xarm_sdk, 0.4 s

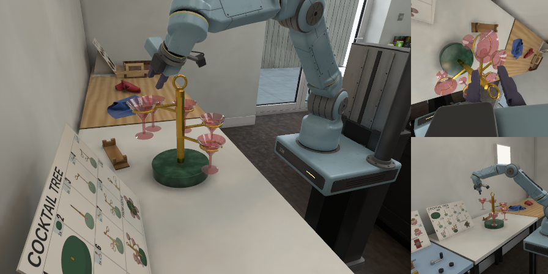R 689 60 344, 28 -52 -81, 40 -70 59, 30. Camera 797 760 524, -30 -85 -43, -95 31 3
arm.set_servo_cartesian([688.6, 60.2, 343.5, 143.9, 0.5, 29.1])
arm.set_gripper_position(354)

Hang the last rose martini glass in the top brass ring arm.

arm.set_servo_cartesian([688.1, 62.4, 358.6, 144.0, 0.7, 29.1])
